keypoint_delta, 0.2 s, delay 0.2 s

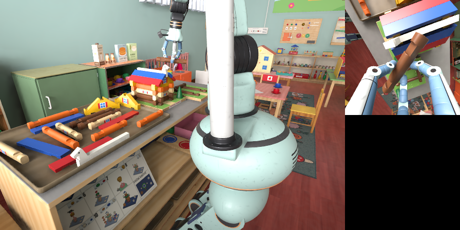R -3 133 1061, -12 99 7, -13 -9 99, 32, tips 0 -22 151, 20 15 148, -20 15 148. Base. Camera 1197, 0 40 92, 100 -1 0

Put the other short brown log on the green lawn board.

R518516518478497521505501491t500534482i491477491m511476490 B500500500
